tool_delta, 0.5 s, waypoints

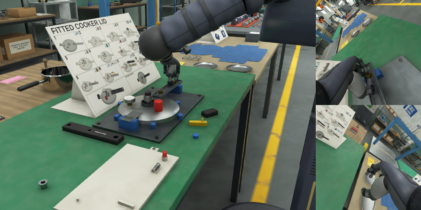R 375 145 1499, 0 100 0, -82 0 58, 40, tips 15 19 124, 24 75 125, 6 74 125, -10 40 66, -21 39 60. L 64 403 1177, 0 100 -1, -41 -1 -91, 10, tips 18 -29 107, 18 -65 108, 7 -44 74, -10 -40 66, -21 -40 59. Camera 457, 0 39 92, 100 1 0

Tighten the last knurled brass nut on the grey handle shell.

R500500500500500500501t500500500r500500499l500500500 L501500500501500405500t500500501i500500500m500500500r500500500l500500500
